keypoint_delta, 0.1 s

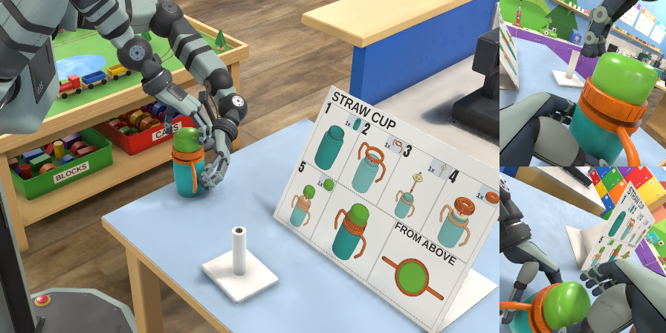R -130 752 1208, 0 100 0, 95 0 -30, 71, tips 13 -2 104, 18 82 105, 3 81 105, -11 77 102. L -123 849 1212, -77 38 -52, -56 0 83, 81, tips 13 7 104, 18 -86 105, 3 -87 106, -11 -87 102. Base. Camera 902, 0 57 82, 100 0 0

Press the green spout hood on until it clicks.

R499463500496499502505499499t500499501i500499500m500502500r500503500 L526493513500500501500501501t500502500i500497499m500498500r500498500 B500500500
